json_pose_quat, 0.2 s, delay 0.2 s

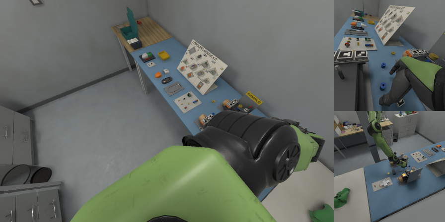R 153 -569 49, 17 26 -95, 78 -62 -3, 49, tips 15 3 125, 15 90 125, 6 43 75, -10 40 66. Base. Camera 104 -36 838, 40 -26 -88, -54 -84 0
{"arm": {"position": [0.153, -0.569, 0.049], "rotation": [0.083, -0.891, -0.426, -0.134], "gripper": 0.049, "thumb": [0.015, 0.003, 0.125], "index": [0.015, 0.090, 0.125], "middle": [0.006, 0.043, 0.075], "ring": [-0.010, 0.040, 0.066]}, "base": [0.000, 0.000, 0.000]}

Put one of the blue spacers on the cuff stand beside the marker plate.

{"arm": {"position": [0.159, -0.562, 0.022], "rotation": [0.061, -0.904, -0.401, -0.135], "gripper": 0.024, "thumb": [0.015, 0.021, 0.125], "index": [0.015, 0.074, 0.125], "middle": [0.006, 0.043, 0.074], "ring": [-0.010, 0.040, 0.067]}}
